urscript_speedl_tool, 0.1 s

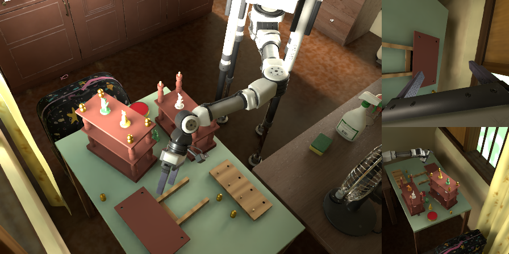R -27 1025 551, -27 72 -63, -28 -69 -67, 110. Base. Camera 1276, 4 79 61, 100 -5 0

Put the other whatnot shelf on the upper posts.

speedl(in_tool([-0.009, -0.195, 0.191, -0.34, -0.59, 0.56]), a=5)
rq_move(0)
set_base([0.000, 0.000, 0.00])
